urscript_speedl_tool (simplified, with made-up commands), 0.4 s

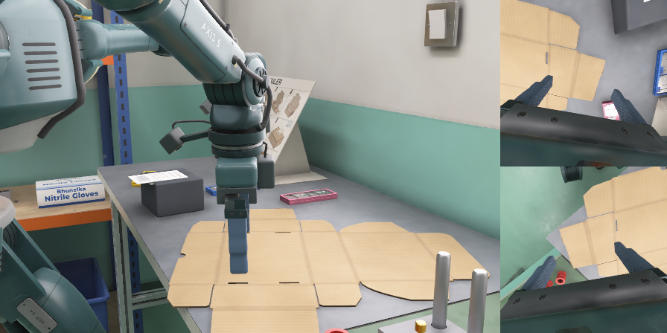R -16 248 651, 1 100 7, 2 -7 100, 110. L -5 253 1087, 0 100 -6, 3 6 100, 110. Base. Camera 358, 0 22 97, 100 1 0

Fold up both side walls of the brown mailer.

right: speedl(in_tool([0.001, -0.020, 0.101, 0.00, 0.01, -0.02]), a=5)
right: rq_move(0)
left: speedl(in_tool([0.005, 0.009, 0.098, 0.00, 0.00, 0.00]), a=5)
left: rq_move(0)
set_base([0.000, 0.000, 0.000])
